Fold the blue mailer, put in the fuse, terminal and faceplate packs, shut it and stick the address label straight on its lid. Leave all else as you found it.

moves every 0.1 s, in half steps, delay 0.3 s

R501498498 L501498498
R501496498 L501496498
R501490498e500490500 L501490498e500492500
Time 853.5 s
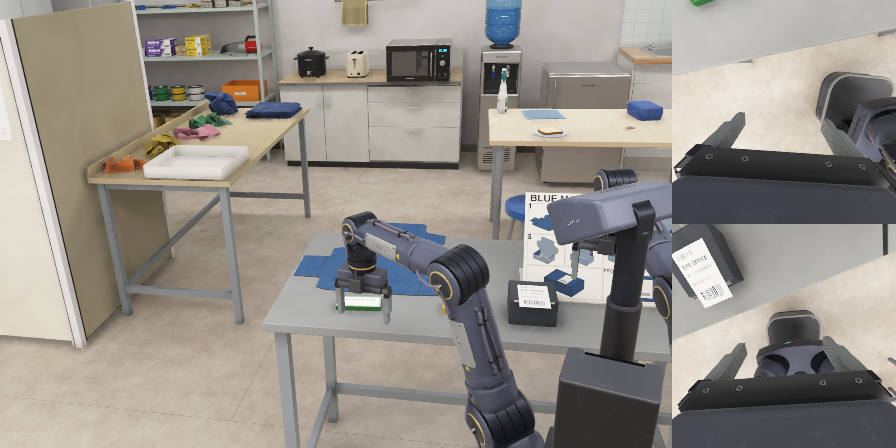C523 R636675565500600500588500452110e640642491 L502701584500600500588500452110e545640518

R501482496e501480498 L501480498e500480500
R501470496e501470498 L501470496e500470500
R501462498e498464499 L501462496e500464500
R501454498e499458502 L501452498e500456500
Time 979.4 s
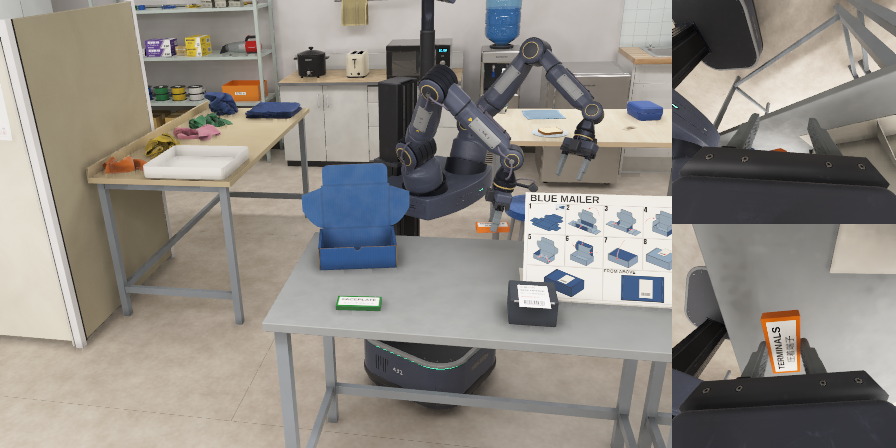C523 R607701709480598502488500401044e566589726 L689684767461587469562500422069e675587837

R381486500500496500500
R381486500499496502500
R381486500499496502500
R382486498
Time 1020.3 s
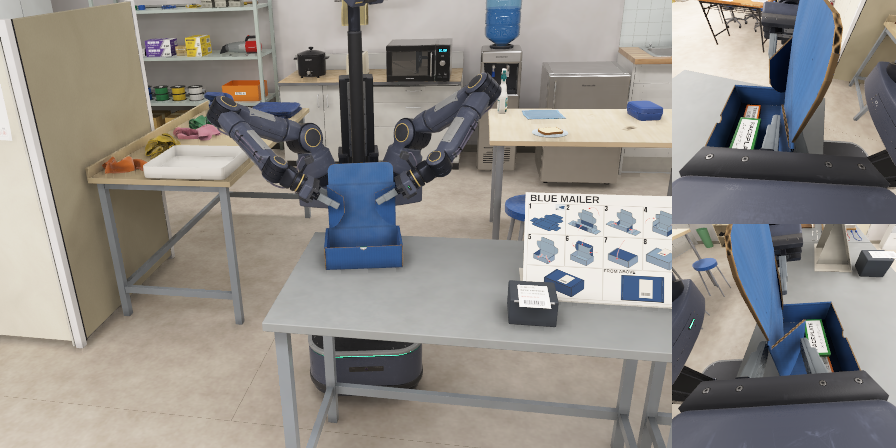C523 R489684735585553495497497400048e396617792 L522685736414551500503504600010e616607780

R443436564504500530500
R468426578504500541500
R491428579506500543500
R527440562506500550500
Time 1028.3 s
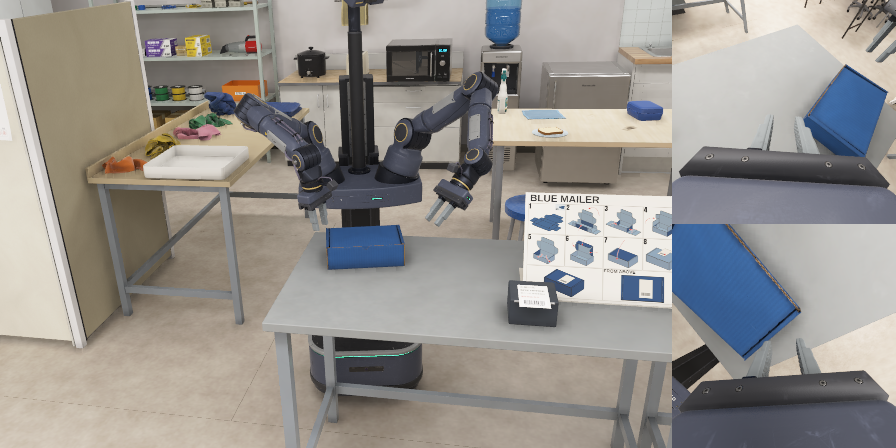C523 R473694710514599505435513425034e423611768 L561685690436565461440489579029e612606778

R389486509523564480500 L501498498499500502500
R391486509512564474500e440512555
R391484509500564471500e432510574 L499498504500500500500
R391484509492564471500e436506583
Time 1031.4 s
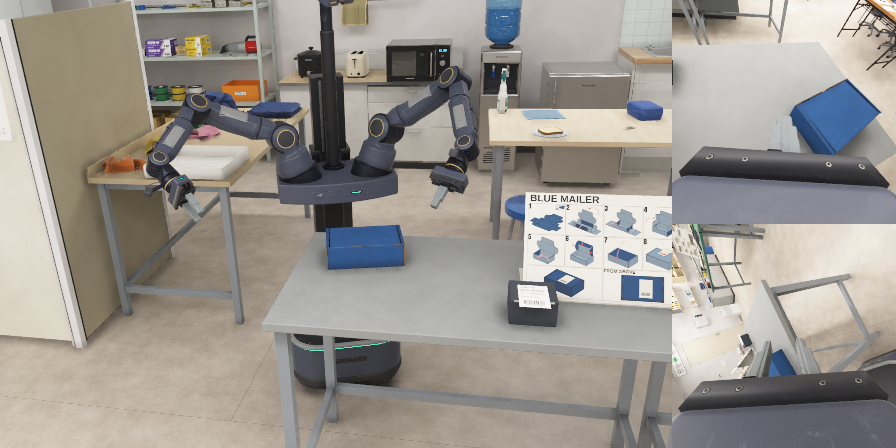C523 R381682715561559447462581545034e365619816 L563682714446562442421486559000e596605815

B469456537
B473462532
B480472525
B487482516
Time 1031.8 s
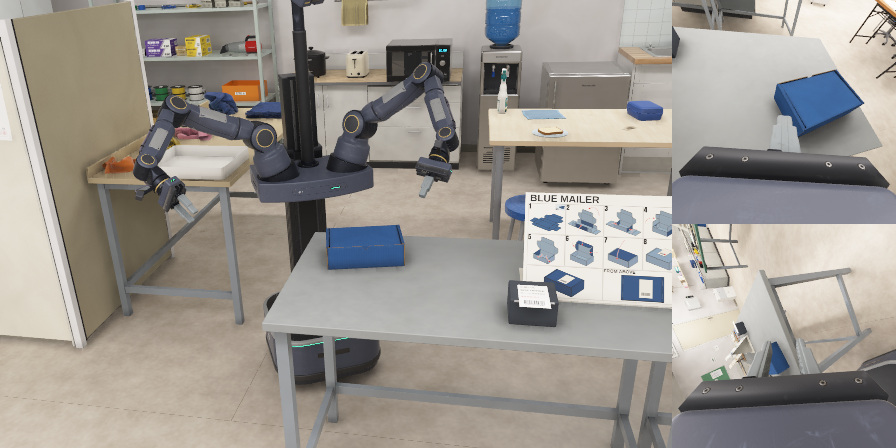C523 R376682714568559455456581540034e348619812 L557682737454562436414487548000e577606841

hold
B499497502
B501496502
B502491505
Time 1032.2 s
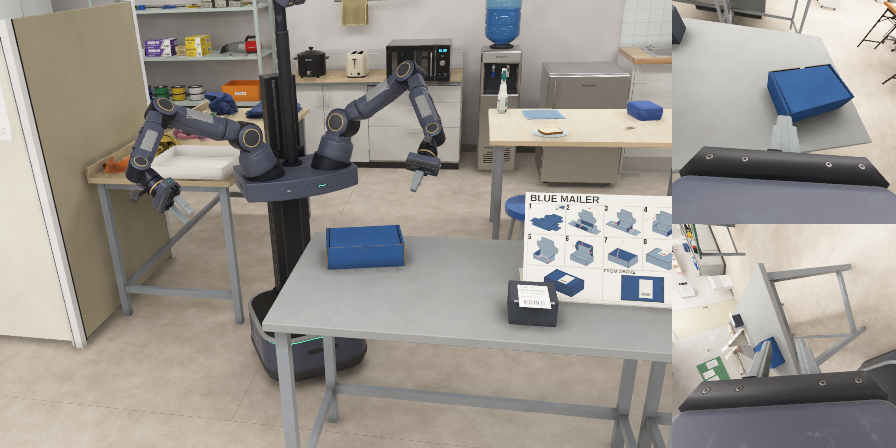C523 R374682713571558461454581536034e338619809 L553682749459562433410487542000e565606855

B503487508
B504484510
B504480512
B505476514
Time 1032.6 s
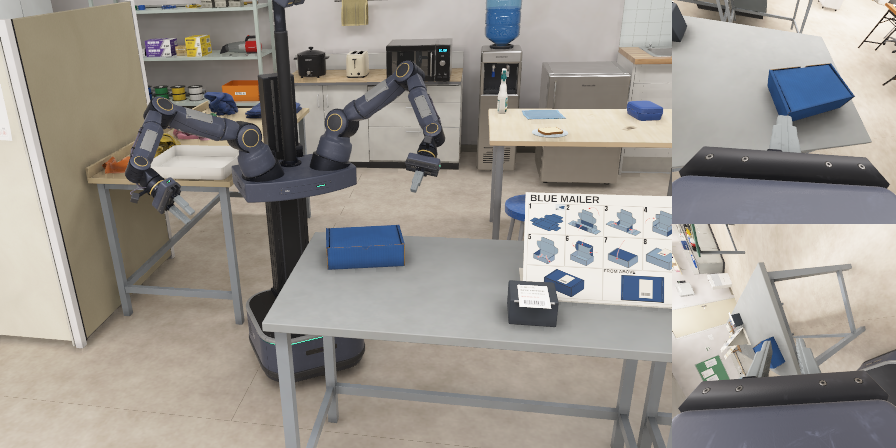C523 R374682712571559461453581536034e337619807 L553682750460562432410486541000e563606856

B506473517
B507469519
B507466520
B508462522
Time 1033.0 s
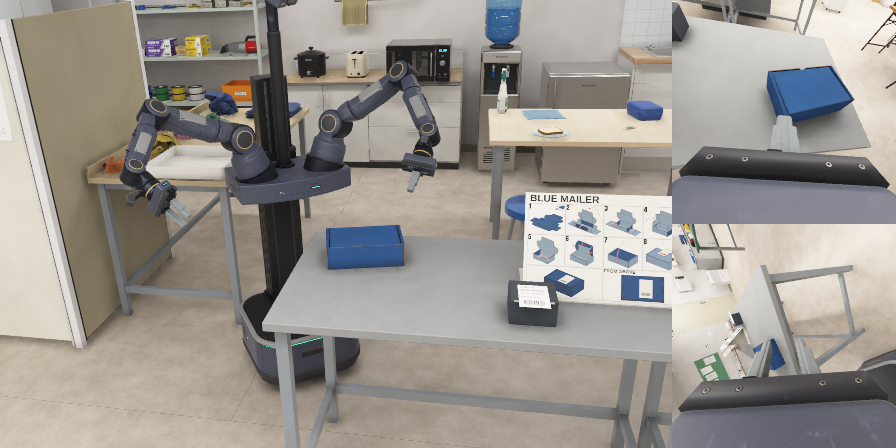C523 R373682705572559464452581534034e332619800 L550682749462562431408486538000e556606855

B509460524
B510455527
B510453529
B511449531
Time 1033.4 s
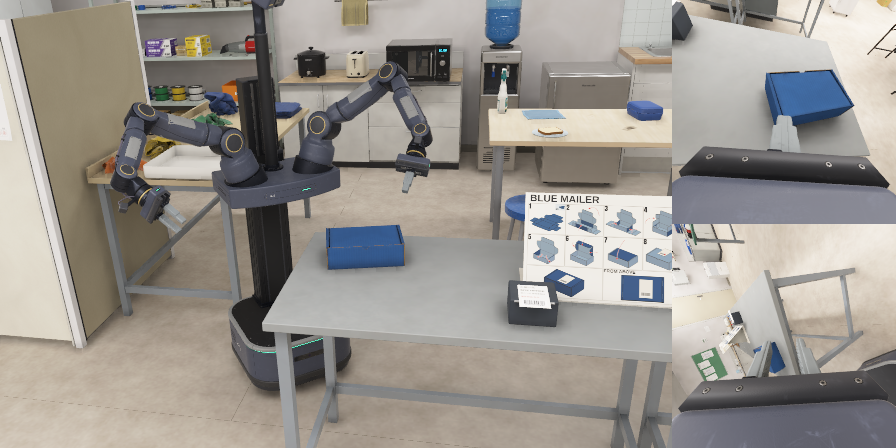C523 R371682694574559468450581532034e325619786 L545682748466562429406486533000e546606854

B512448532
B513445533
B514441536
B514439537
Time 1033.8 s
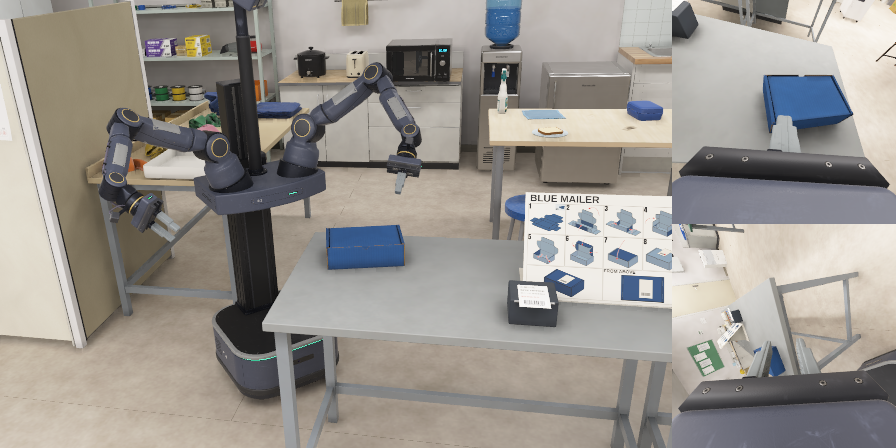C523 R370682678577559474448581527034e316619766 L539682746472562426404486525000e531606852

B515436539
B516433541
B516432541
B516431542
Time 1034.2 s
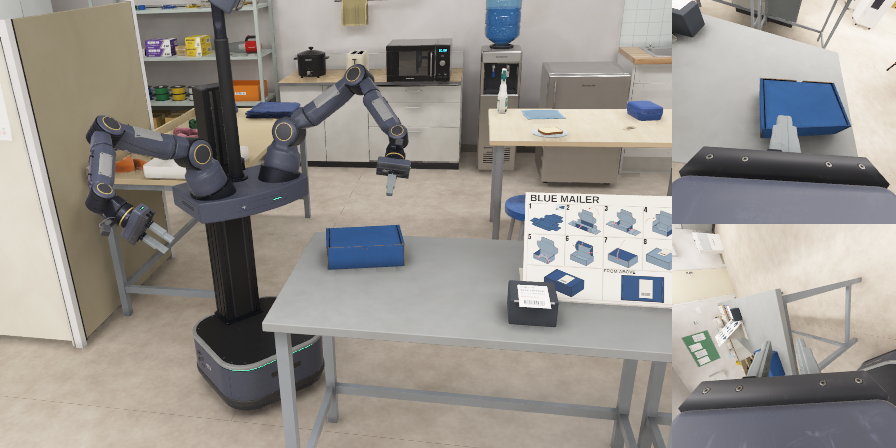C523 R370682658579559482445581522034e308619741 L532682742479562424402486515000e513606847

B517428544
B518427545
B518425545
B518423546
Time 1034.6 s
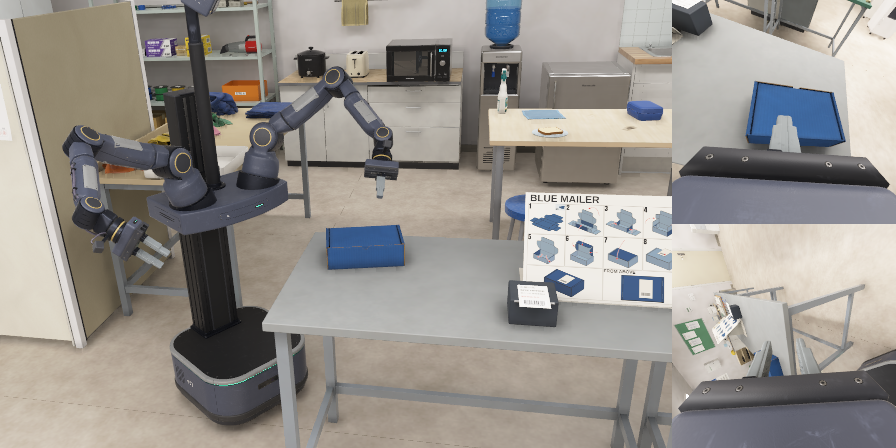C523 R372682635580559491443581516034e302619710 L523682738488562422401486504000e493606840

B518422547
B519422548
B519423547
B520420549
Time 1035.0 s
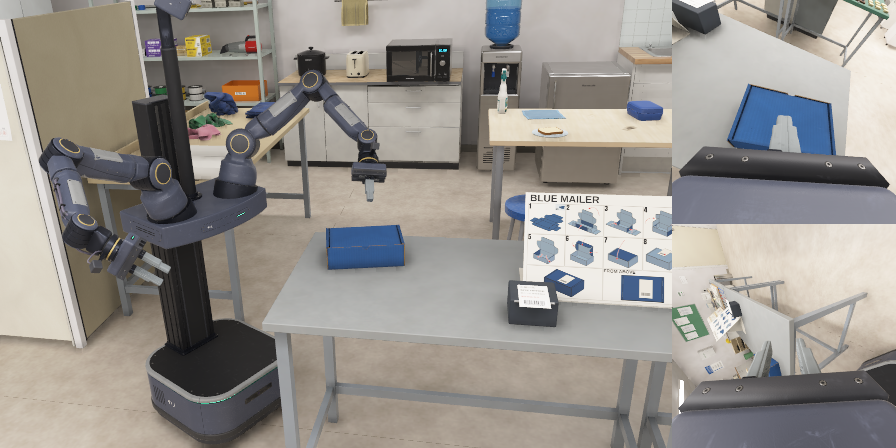C523 R378682610581559501441581508034e299619675 L515682731498562421401486491000e472606828

B520420549
B520419549
B519422547
B519420549
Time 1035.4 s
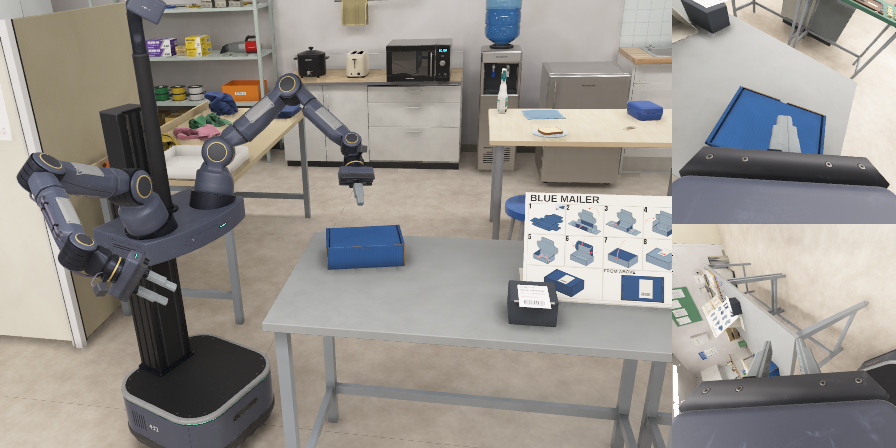C523 R388682585580559512441581500034e300619639 L507682723509562422403486478000e451606814

B519421549
B519422548
B519422547
B519422547
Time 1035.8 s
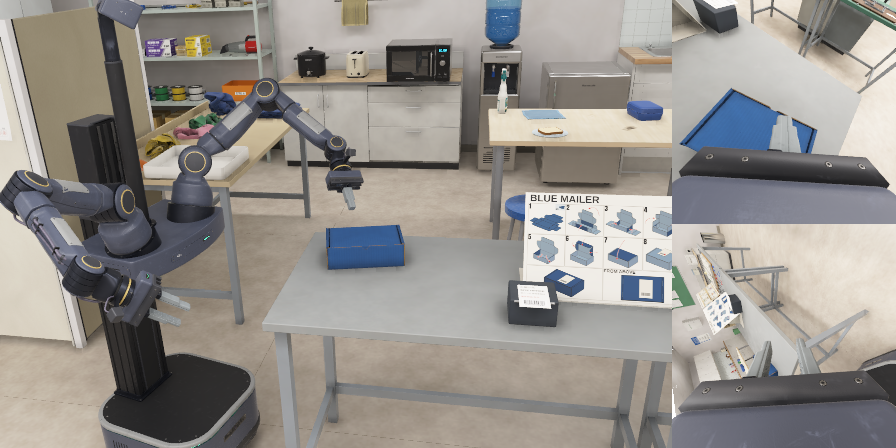C523 R401682561578559523442581492034e307619602 L500682715520562424407486465000e432606796

B518424546
B518425545
B518425545
B517427544
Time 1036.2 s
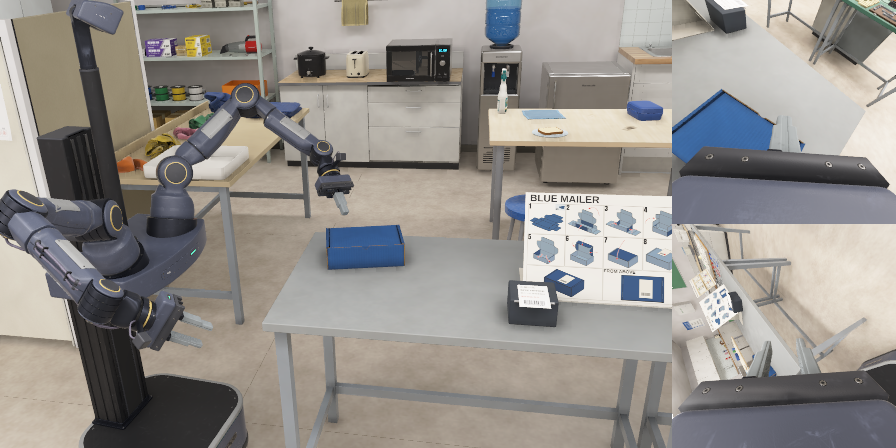C523 R418682539574559533443581484034e319619567 L495682705530562427413486453000e416606777

B516430543
B516433541
B516434541
B515437539
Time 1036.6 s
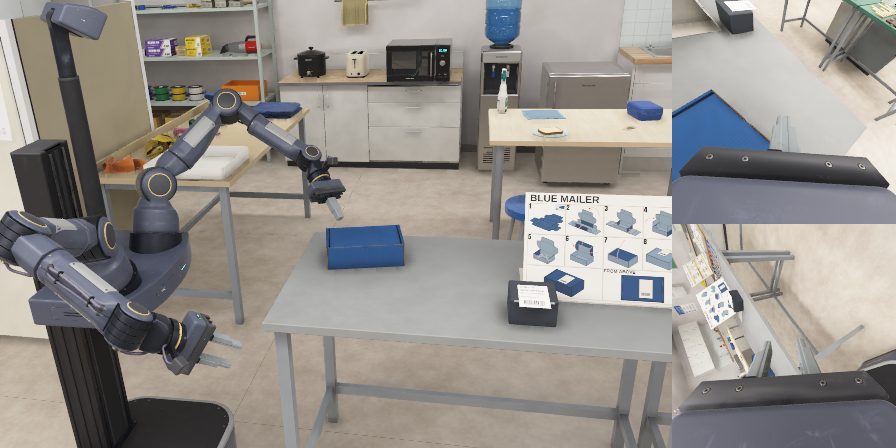C523 R435682521569559543446581477034e334619536 L491682694539562432420486442000e404606756

B515437538
B514440536
B513442535
B512445533
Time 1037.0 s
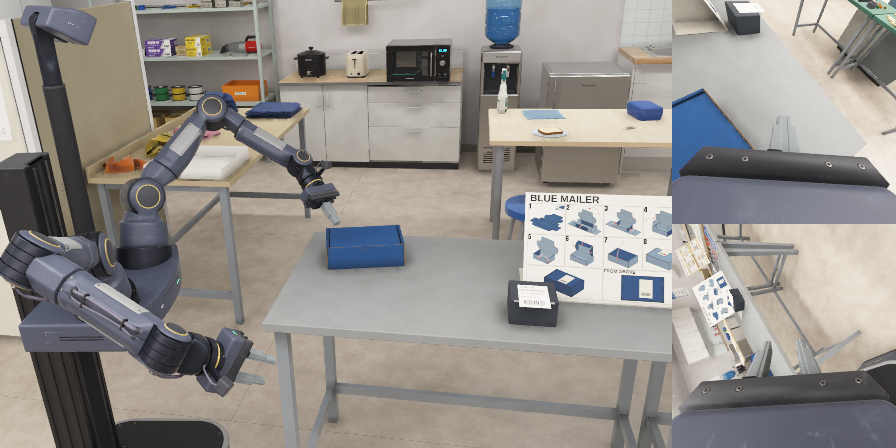C523 R453682507564559550449581471034e350619510 L488682686547562437427486433000e395606737

B511450530
B511452529
B510455528
B510457526
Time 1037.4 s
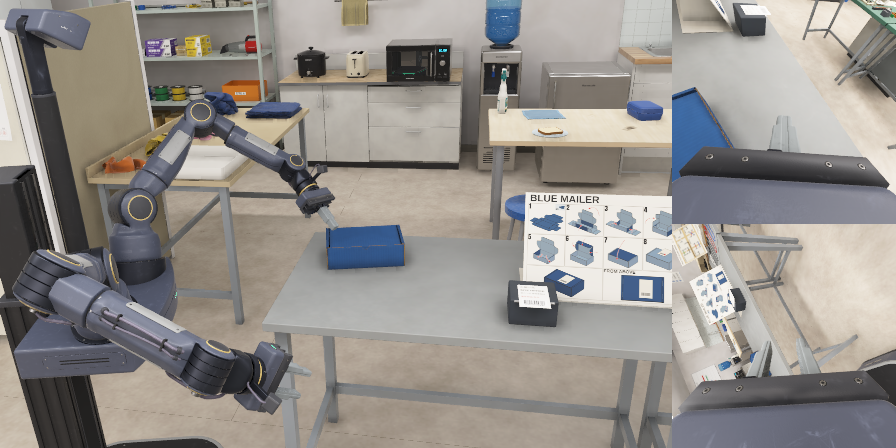C523 R468682497559559556451581467034e367619489 L487682678552562441433486427000e389606719

B509462523
B508465521
B507468520
B506471518
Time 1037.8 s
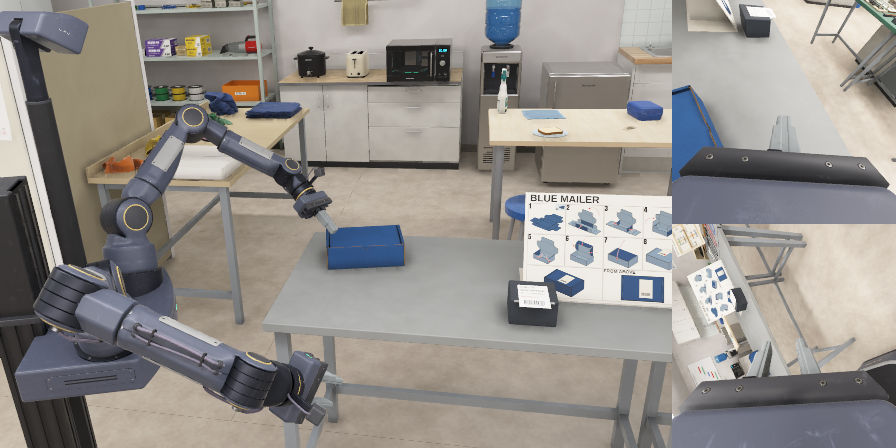C523 R483682490554559560454581463034e382619474 L487682672557562446440486421000e385606705

B505475515
B504478513
B504482511
B503486509
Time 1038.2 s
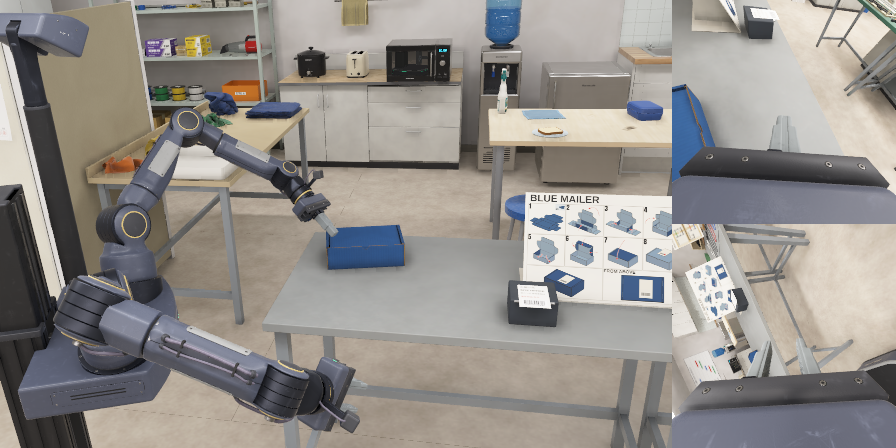C523 R495682484550559564457581460034e394619464 L487682667560562449445486418000e384605694

B502490506
B501493504
hold
hold
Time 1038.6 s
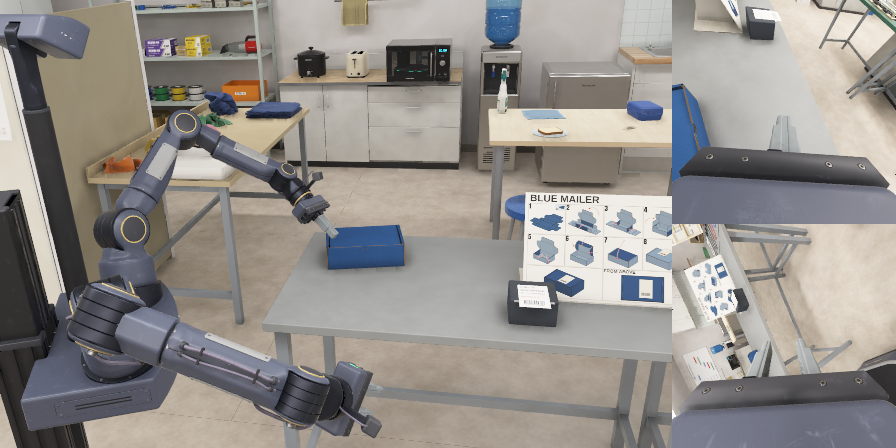C523 R501682482548559565458581458034e400619458 L487682664562562451447486416000e383605688

hold
hold
hold
hold
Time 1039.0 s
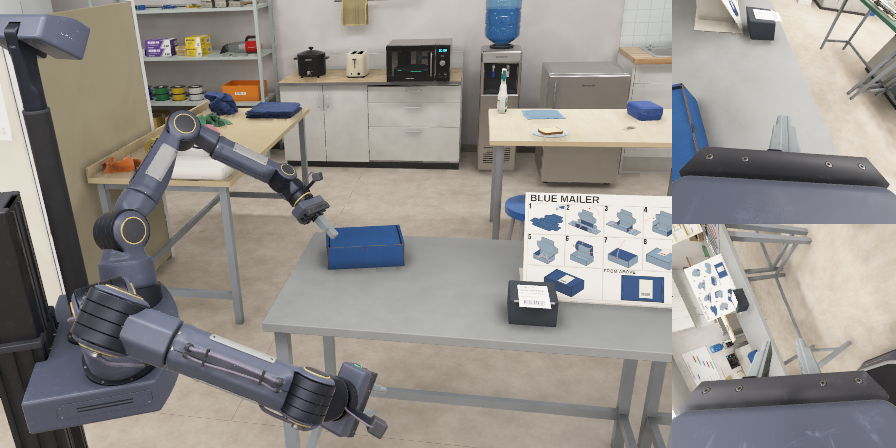C523 R502682481547559566458581458034e402619457 L487682663562562452448486416000e383605687

B503497504
B507491512
B514483522
B519476531
B525470539
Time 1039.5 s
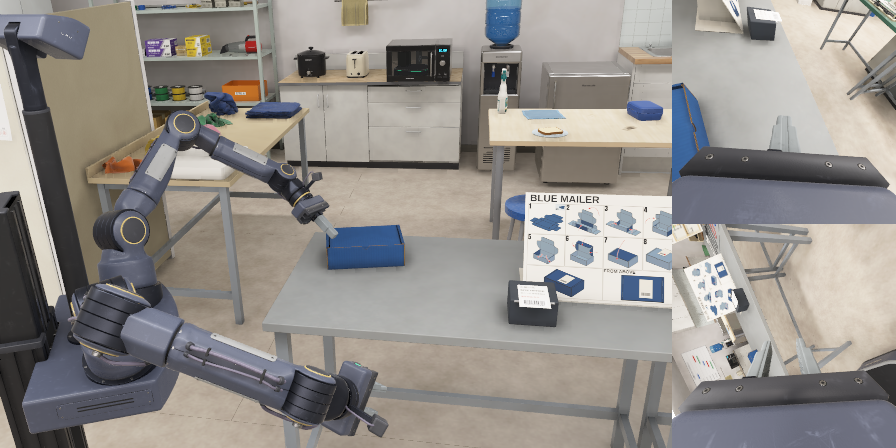C523 R503681482547559566459581458034e403619457 L487682664563562452449486415000e383606687

B529465547
B535460554
B539456561
B544451568
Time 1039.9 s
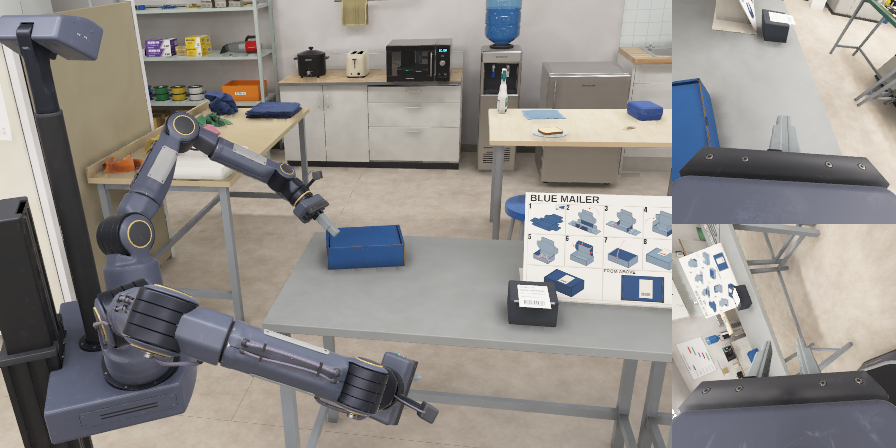C523 R522682489541559570463581454034e421619455 L488682669567562458457486411000e383606682

B546448572
B548446574
B550444577
B551444577
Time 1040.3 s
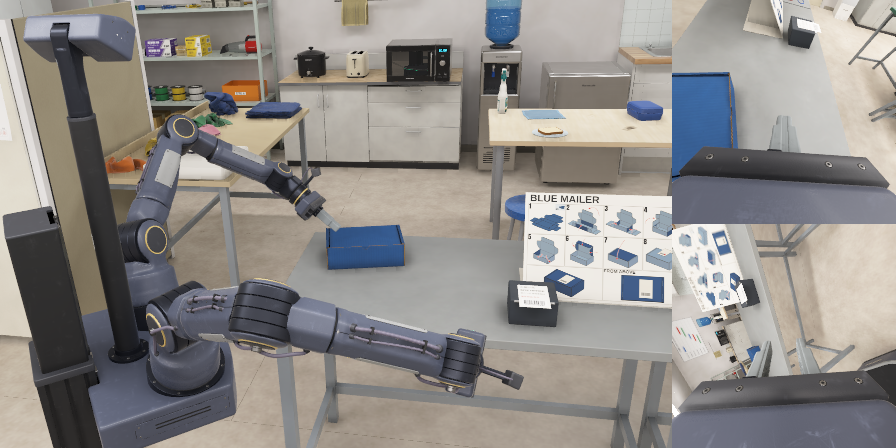C523 R554682508528559576472581448034e459619456 L490682678573562471473486405000e383606674

B551443579
B549446576
B548447574
B544450568
